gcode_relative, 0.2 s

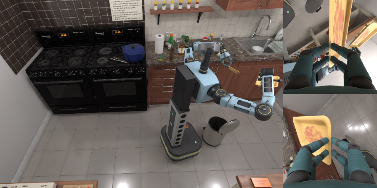R 509 -225 1146, 56 12 -82, -59 -63 -50, 2, tips 18 -10 130, 19 9 130, -19 9 130, -19 -10 130. L 415 111 1140, 7 -76 -64, 77 -37 52, 0, tips 19 7 130, 19 -7 130, -19 -7 129, -19 7 130. Base. Camera -685 -888 2035, 16 70 -70, 96 -27 -4

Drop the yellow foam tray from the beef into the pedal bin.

T1 G91 G1 X0.0 Y0.2 Z-8.3 A0.0 B0.0 C0.0 S0.0
T2 G91 G1 X0.0 Y0.1 Z-8.3 A0.0 B0.0 C0.0 S0.3
